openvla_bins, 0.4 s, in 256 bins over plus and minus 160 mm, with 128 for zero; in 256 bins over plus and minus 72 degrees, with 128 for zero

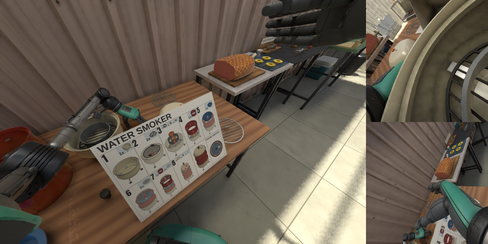R 168 -201 227, -83 -25 50, 56 -47 68, 96, tips 15 -12 123, 21 106 124, 4 106 125, -13 107 122, -28 104 102. L -258 28 675, 3 70 72, -100 2 2, 57, tips 15 -11 124, 24 -83 125, 6 -84 125, -10 -40 61, -21 -39 56. Base. Head 10 36. Camera 509, -3 -70 -72

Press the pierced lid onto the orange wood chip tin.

128 128 128 128 128 128 255 128 128 128 128 128 128 128 128 128 128 128 128 128 128 128 128 125 125 128 127 127 112 128 128 128 128 128 128 128 128 128 128 128 125 127 128 127 128 128 128 128 128
